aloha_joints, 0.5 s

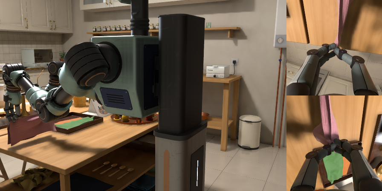R joints 51 -14 65 -8 -98 7, 698 -99 894, 30 8 -95, 95 -1 30, 0, tips 0 -5 145, 12 6 147, -12 7 143. L joints 52 -15 64 -8 -98 7, 699 96 895, 30 -8 -95, -95 0 -30, 0, tips 0 8 145, 12 -3 146, -12 -3 146. Torso joints 627. Base. Camera -483 797 1226, 54 -82 -18, -84 -55 0
[0.903, -0.256, 1.116, -0.132, -1.715, 0.121, 0.00, 0.000, 0.008, 0.145, 0.012, -0.003, 0.146, -0.012, -0.003, 0.146, 0.895, -0.253, 1.129, -0.134, -1.716, 0.128, 0.00, 0.000, -0.005, 0.145, 0.012, 0.006, 0.147, -0.012, 0.007, 0.143, 0.627, 0.000, 0.000, 0.000]

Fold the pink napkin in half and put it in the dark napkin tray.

[0.966, -0.238, 1.069, -0.119, -1.533, 0.104, 0.00, 0.000, -0.014, 0.132, 0.012, 0.014, 0.137, -0.012, 0.014, 0.137, 0.960, -0.236, 1.080, -0.121, -1.542, 0.112, 0.00, 0.000, 0.017, 0.131, 0.012, -0.014, 0.137, -0.012, -0.003, 0.139, 0.627, 0.000, 0.000, 0.000]
